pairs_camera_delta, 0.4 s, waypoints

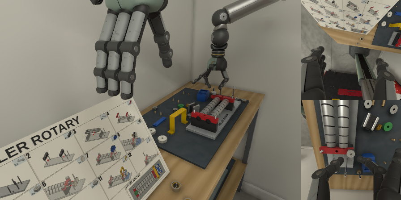R 324 -72 905, 5 91 42, -85 -18 49, 34, tips 0 -27 145, 23 103 129, 0 24 147, -23 102 130. L -9 -50 295, 6 90 43, 55 -39 74, 126, tips 0 76 145, 23 -74 147, 0 -74 147, -23 -74 147. Base. Camera 473, -6 -90 -43

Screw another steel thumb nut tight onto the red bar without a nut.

R: position x=+91 y=-40 z=+5 rotation rx=+1.4 ry=+17.7 rz=+7.9 grip=-1 thumb thumb_x=+0 thumb_y=+1 thumb_z=+0 index index_x=+0 index_y=+0 index_z=+1 middle middle_x=+0 middle_y=+0 middle_z=+0 ring ring_x=+0 ring_y=+0 ring_z=+0 | L: position x=+0 y=+0 z=+0 rotation rx=-0.4 ry=+0.1 rz=+0.0 | base forward=+0 left=+0 turn_left=+0.0
